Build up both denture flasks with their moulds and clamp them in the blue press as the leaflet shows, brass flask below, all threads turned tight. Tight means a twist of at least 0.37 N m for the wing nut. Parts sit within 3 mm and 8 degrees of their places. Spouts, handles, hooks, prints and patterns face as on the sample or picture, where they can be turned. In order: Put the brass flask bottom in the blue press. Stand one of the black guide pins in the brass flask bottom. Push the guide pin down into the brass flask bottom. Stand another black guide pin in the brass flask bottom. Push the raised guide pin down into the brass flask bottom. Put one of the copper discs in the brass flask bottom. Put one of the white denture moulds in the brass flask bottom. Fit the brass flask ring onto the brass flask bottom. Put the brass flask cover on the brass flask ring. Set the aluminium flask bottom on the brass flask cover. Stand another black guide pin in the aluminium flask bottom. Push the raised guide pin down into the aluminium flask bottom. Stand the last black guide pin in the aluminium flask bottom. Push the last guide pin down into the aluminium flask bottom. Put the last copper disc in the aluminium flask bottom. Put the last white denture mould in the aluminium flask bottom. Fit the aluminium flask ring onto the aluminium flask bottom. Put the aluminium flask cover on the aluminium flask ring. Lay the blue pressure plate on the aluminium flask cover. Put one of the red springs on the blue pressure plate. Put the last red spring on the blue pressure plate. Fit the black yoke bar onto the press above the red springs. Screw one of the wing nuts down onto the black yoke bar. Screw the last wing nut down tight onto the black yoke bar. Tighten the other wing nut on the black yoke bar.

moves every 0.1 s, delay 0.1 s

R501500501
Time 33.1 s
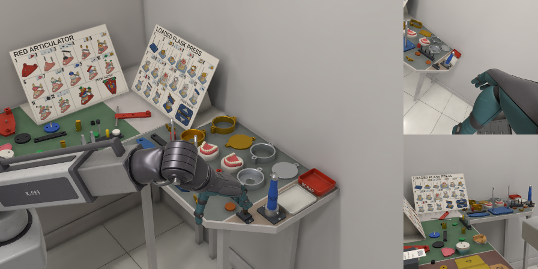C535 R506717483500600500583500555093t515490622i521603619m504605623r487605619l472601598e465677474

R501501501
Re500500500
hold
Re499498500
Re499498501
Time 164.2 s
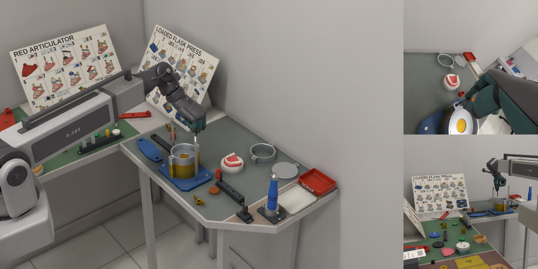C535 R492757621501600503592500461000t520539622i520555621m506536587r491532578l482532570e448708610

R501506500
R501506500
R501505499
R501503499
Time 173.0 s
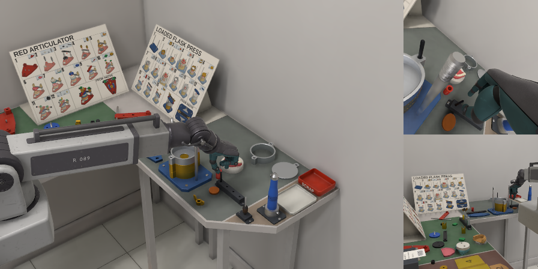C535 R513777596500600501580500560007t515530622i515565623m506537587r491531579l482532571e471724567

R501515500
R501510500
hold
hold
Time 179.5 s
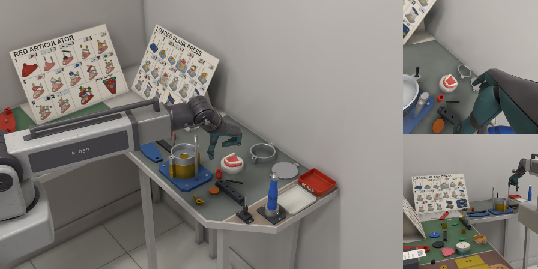C535 R515758597499600502575499566057t515495622i516598620m506537587r491531579l482532571e475709566

R515525504503483504500t500510493i500492496
R515525505503483504500t500511487i500491490
R516525505503483504500t500509487i501490485
R515527505503483504500t501510490i502490487
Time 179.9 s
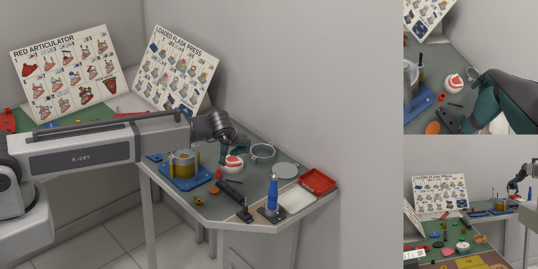C535 R521768599492600506557500582038t515509615i515587618m506537587r491531579l482532571e489718564

R515530505503484505500t501509494i502490493
R513536504502486504500t501510496i501490497
R510539504501489503500t501510498i501490499
R505533502t501511499i501490499
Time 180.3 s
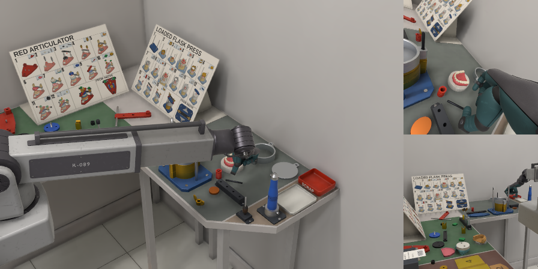C535 R526781601485599507536499593019t517521605i517574605m506537587r491531579l482532571e504730564

R502523501500498501500t501505498i501494498m500499498r500500498l501500499
R500511500t500496500i500500501m500500499r500500499l501500500
Rt500497500i500499500
Rt500501501i500498501m500500501
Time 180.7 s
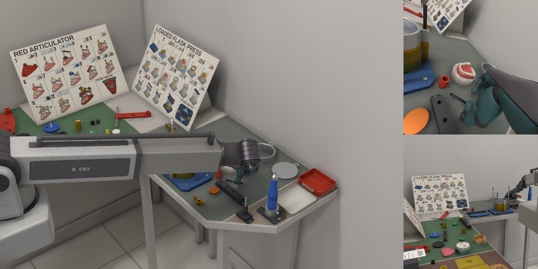C535 R528792601483598506531499595007t518529603i518566604m506536586r491531578l482532570e508739565

hold
Rt500505500
Rt501507497i502492496m500500499r500500498l500500499
Rt500499500i500500499r500500499l500501500
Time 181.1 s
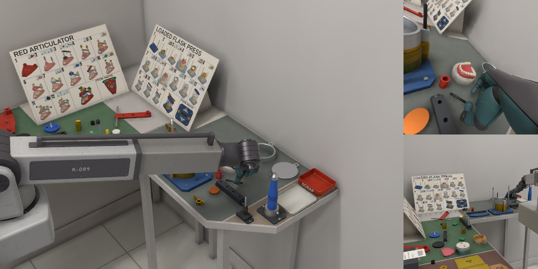C535 R528791601483598506531499595005t518530604i518564605m506536587r491531578l482532570e508739565

Rt500500501m500501500r499500500l500501501
Ri499504502m500500501r500500501
Rt500501500
hold
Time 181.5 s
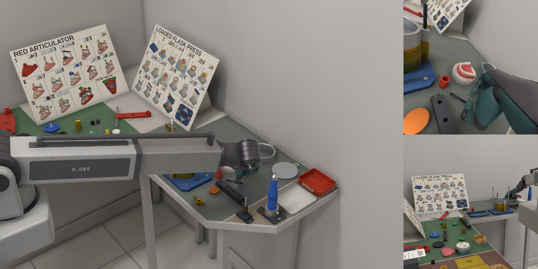C535 R528791601483598506531499595003t518532604i518564605m506536587r491532578l482533570e508739565

hold
R500505500
R500512500
R500516500
R500516500
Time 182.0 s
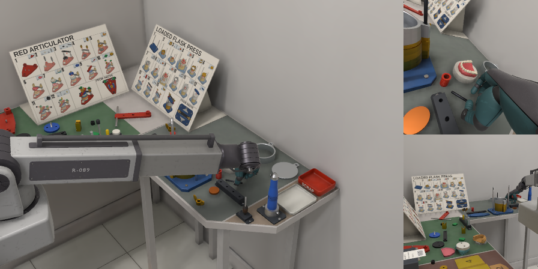C535 R527795601483598506531500595003t518532604i518564605m506536587r491532579l482533570e508741565

R500511500
hold
R501501500
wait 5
R500501500
Rt499499500
hold
hold
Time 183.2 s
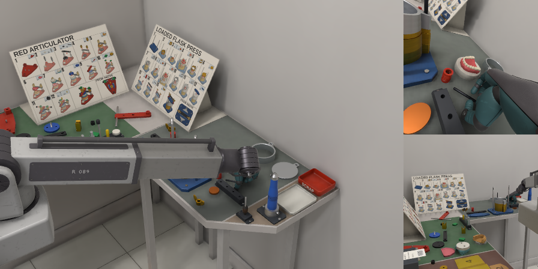C535 R527798601483598506531499595003t517532604i518563605m506536587r491532579l482533570e508745565

Ri499500500
hold
Rt500500501
hold
Rt501500501
Rt501500501
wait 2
Rt500502500i500498500
Rt500505500i500495499
Ri501495499
Ri501495499
Ri501496499
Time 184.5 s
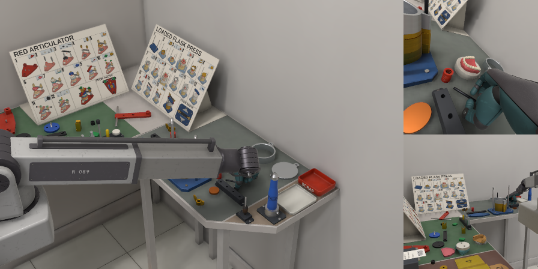C535 R527798601483598506531500595000t517535604i519560604m507536587r491532579l482533570e508745565

Rt500502500i500496499
Rt500502500i500496499
Rt500503500
R501501500t500503500
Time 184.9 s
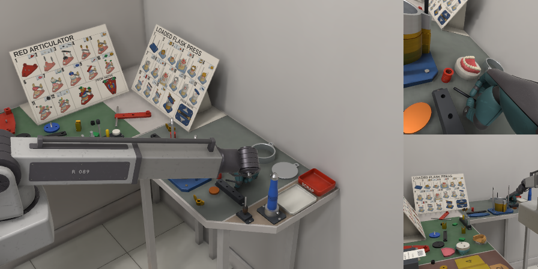C535 R527798601483598506531500595000t517538604i519555603m507536587r491532579l482533570e508745565

Rt500499500
Rt500501498i500497498m500499498r500499497l501499499
Rt501502498i501496498m500498496r500499496l501499496
R500501500t501503499m500498496r500499496l502499496
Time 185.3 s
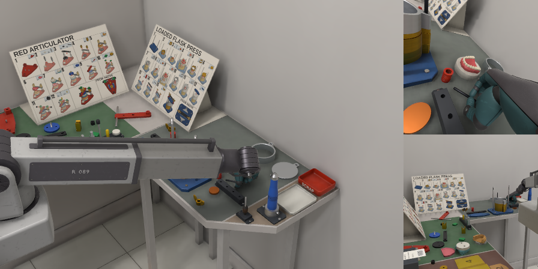C535 R527798601483598506531499595000t518539603i520553602m507536586r492531578l482532570e508745565

R500501500m500498496r500499496l502499496
Rm500498496r500499496l501499496
Rm500498496r500499496l501499496
Rm500499496r500499496l501500497
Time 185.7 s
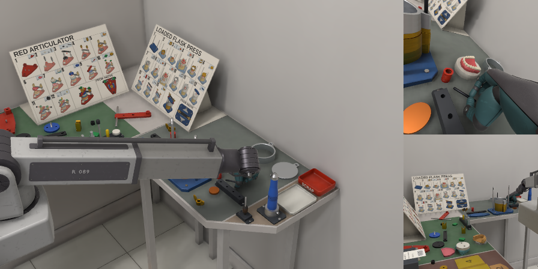C535 R527798601483598506531499595000t518539603i520553602m507533581r492530574l483531565e508745565

R500500500m500499496r500499496l501500497
R500497500
R500493500t500504498i500496498m500500497r500499496l500500498
R501490500t500503498i500497498r500500497
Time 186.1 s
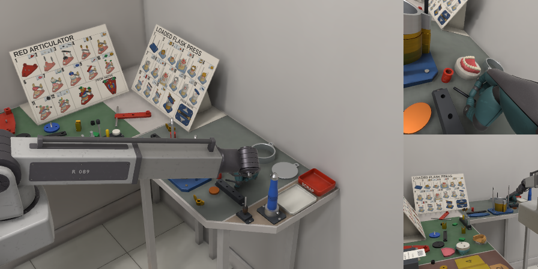C535 R527798601483598506531500595000t518539604i520553602m507532577r492529569l484530560e508744565

R501489500i500498499m500501499l500501501
R501488500t500503499m500501501r500501500l500501503
R500486500m500501502r500501501
R500483500m500501503l500500503
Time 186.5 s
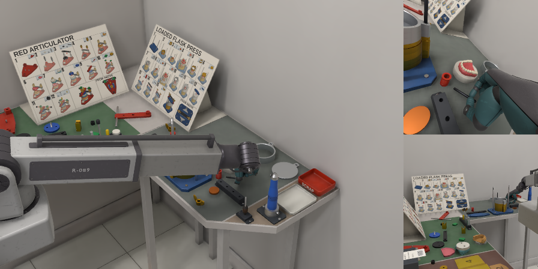C535 R527793601483598506531499595000t518539604i520553603m507533575r492529568l483531560e508740565

R501483500
R501491499
hold
R500500500
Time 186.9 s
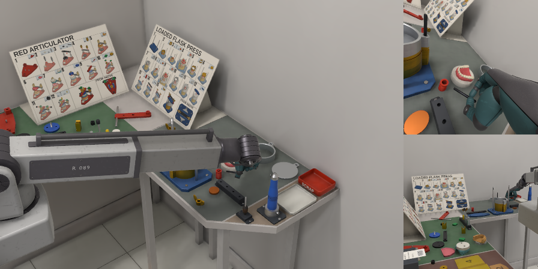C535 R527787601483598506531500595000t518539604i520553603m507533578r492530569l482531562e507735564

hold
R499497501500500499500
R495489502499501496500
R488479503497502492500
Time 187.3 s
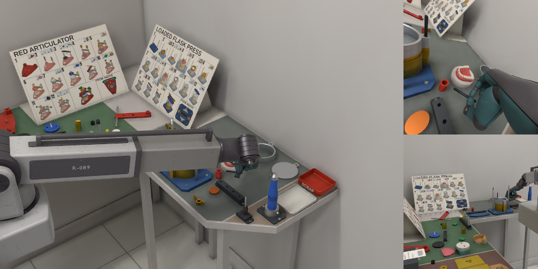C535 R527787601484599506531499595000t518539604i520553603m507533578r492530569l482531562e507735564

R480467505494504489500
R476459506493505486500
R473454507492505484500
R473454507491505484500
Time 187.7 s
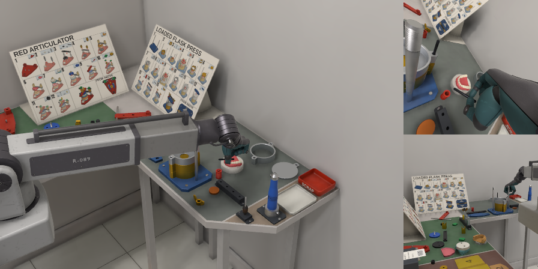C535 R519772603502600498537501593000t518539604i520553603m507533578r492530569l482531562e491722568

R473454508491506484500t500503498i501497498
R474455508491506484500t500504498m500500499
R474455508490506485500t500504497i501496497m500500498r499500498l501500500
R474457507490506485500t500505497m500499497r500500497l501500499
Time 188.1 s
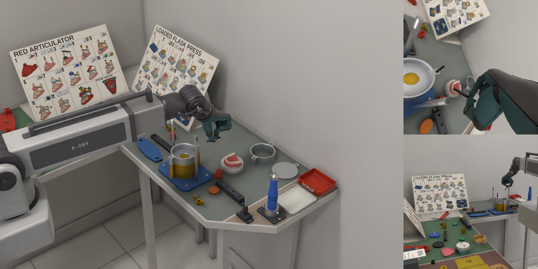C535 R508753606524596484545504589000t518539604i520553603m507533577r492530569l482531562e468706575

R474463505490506485500m500499497r500500496l501500498
R474472504490507486500
R474481503489508486500m500500498l501500499
R476490502489509486500
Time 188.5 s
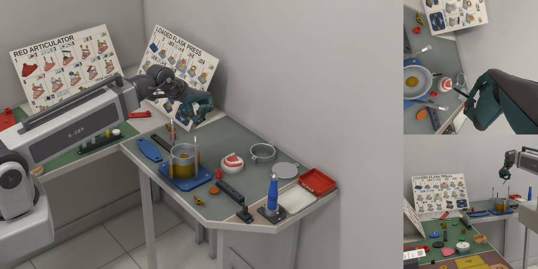C535 R498738607541585467555505583000t518539604i520553603m507533574r492530567l483531560e448696583

R480496505489509487500
R483501507488509487500
R482505507488510487500
R479508504488510488500
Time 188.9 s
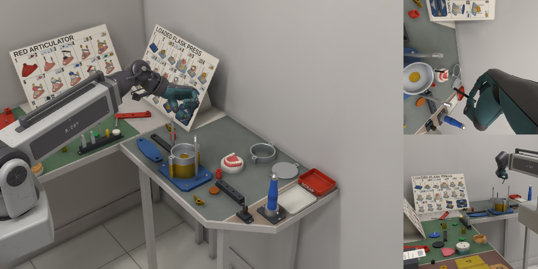C535 R489736609550569449567506574000t518539604i520553603m507533573r492530566l483531559e432699593

R476509501487510488500
R474510498487510488500
R473510495487511489500
R472513493487510489500
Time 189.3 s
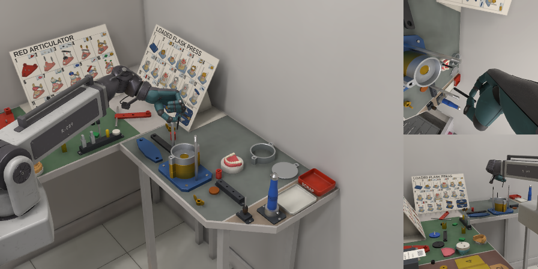C535 R478739608552549431578505563000t518539604i520553603m507533573r492530566l483531559e420709603

R473519491486509489500
R479527491487505490500
R494535495491499494500
R507537499495494497500
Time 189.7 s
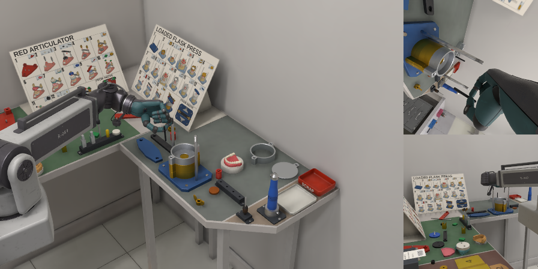C535 R468747604552527419584503554000t518539604i520553603m507533573r492530566l483531559e409723608

R512530500498493499500
R509520500500495501500
hold
R502502500t500504498i500498499
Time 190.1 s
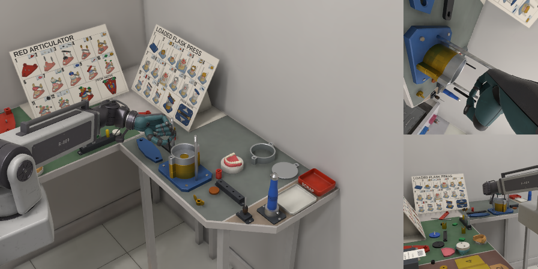C535 R472758605558524422579503561000t518539604i520553603m507533573r492530566l483531559e410735605

R501500500500499500500t500503498m500500502r499500500l501500502
Rm500500503r499500501l501500503
Rm500501504r499500502
Rl501501503
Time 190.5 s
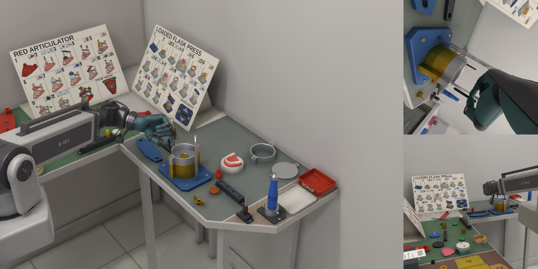C535 R472758605559524423579503561000t517539604i520553603m507533575r492529568l483530561e410735605

hold
R502500499
R503500499
hold
hold
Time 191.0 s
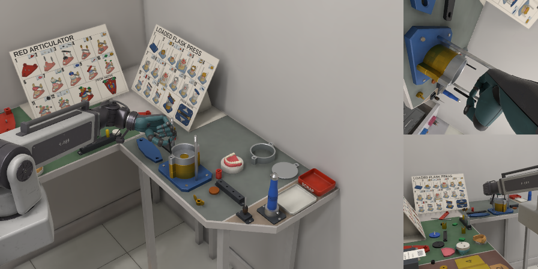C535 R472758605559524423579503561000t517539604i520553603m507534577r492530570l483531562e410735605

hold
R502500500501500503500
R503501500501500506500
R503502500501500506500
R502504500
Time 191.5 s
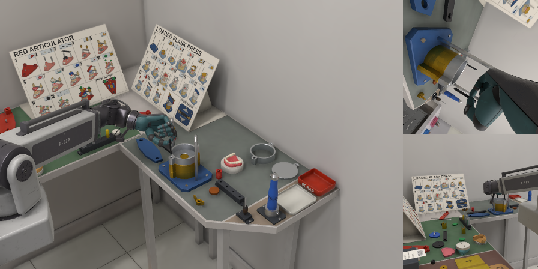C535 R472758605558527423579506561000t517539604i520553603m507534577r492530570l483531562e411734605

R502505500
R501505499
R501505499
R501504500
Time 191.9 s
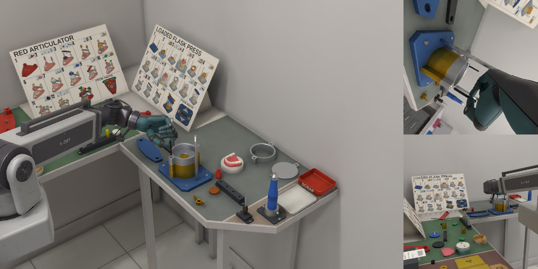C535 R473760605557529423578508561000t517539604i520553603m507534577r492530570l483531562e412734605

R502504500
R501505500
R501504499
hold
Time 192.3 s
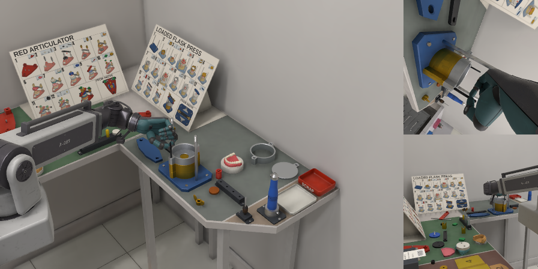C535 R473762605557529423579508561000t517539604i520553603m507534577r492530570l483531562e412735605

hold
hold
R502501500
R502502500
R501503500
